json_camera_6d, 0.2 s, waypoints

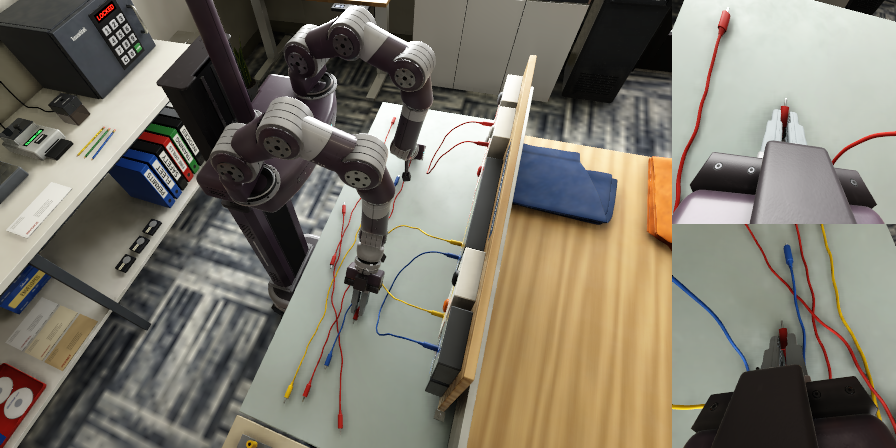R 61 234 1053, -16 93 33, -92 -26 28, 11. L 272 -252 1337, 33 -11 94, 92 25 -29, 11. Base. Camera 1031, -12 -54 -84
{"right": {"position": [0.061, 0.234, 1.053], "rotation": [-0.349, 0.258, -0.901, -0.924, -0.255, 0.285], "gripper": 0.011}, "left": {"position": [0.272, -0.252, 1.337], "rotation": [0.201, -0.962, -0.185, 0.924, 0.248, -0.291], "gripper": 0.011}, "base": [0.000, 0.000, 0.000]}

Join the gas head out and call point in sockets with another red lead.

{"right": {"position": [0.061, 0.234, 1.055], "rotation": [-0.347, 0.261, -0.901, -0.924, -0.257, 0.282], "gripper": 0.000}, "left": {"position": [0.274, -0.251, 1.339], "rotation": [0.200, -0.964, -0.178, 0.923, 0.246, -0.295], "gripper": 0.000}, "base": [0.000, 0.000, 0.000]}
